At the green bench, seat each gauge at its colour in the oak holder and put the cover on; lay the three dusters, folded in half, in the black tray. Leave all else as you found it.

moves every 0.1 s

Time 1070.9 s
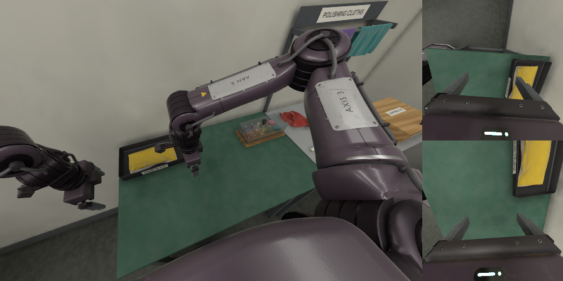C548 R475626331494598516465482592108e548530328 L400626303494598516465483592108e369539230

R500499500
R500500500
hold
hold
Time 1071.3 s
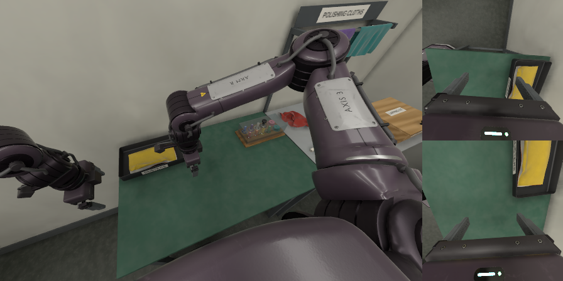C548 R475626331494598516465482592108e548531328 L400626303494598516465483592108e369539230

hold
hold
hold
hold
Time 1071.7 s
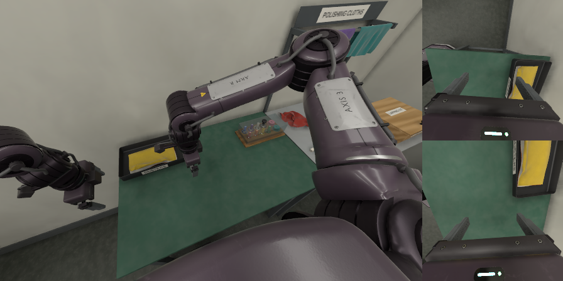C548 R475626331494598516465482592108e548531328 L400626303494598516465483592108e369539230

hold
hold
